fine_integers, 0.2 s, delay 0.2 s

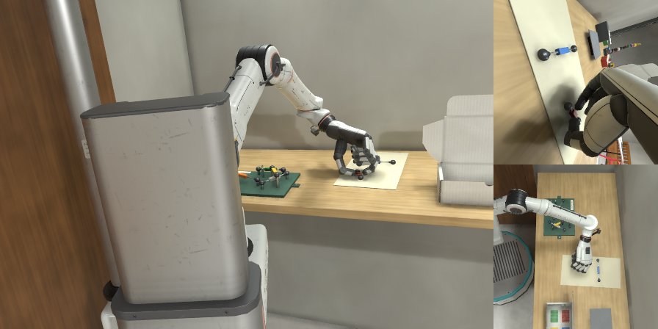R 554 -409 8, -56 -3 -82, 0 -100 4, 8, tips 25 46 154, 25 88 157, 9 62 105, -14 57 94, -30 55 85. Camera -706 -171 496, 94 10 -31, 7 -99 -11
55393,-40868,821,29688,-173,-9186,789,2460,4573,15432,2480,8819,15659,911,6166,10509,-1376,5673,9396,-3044,5502,8464

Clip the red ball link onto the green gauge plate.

55408,-40853,632,29686,-162,-9185,160,2413,4977,15502,2581,8320,15651,898,6210,10483,-1380,5665,9400,-3017,5497,8458
